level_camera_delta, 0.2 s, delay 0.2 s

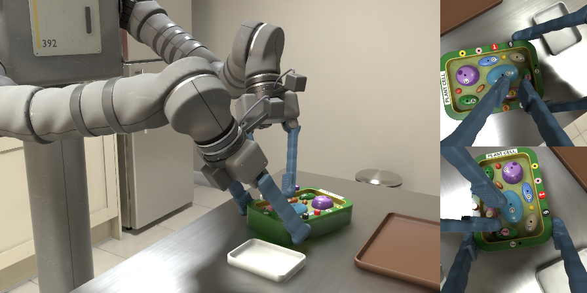R 81 290 663, 47 82 33, 58 0 -81, 111. L 96 261 702, 12 91 -41, -96 0 -28, 14. Camera 315, 0 26 97, 100 0 0

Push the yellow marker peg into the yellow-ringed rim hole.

R500502500500500500492 L500509500
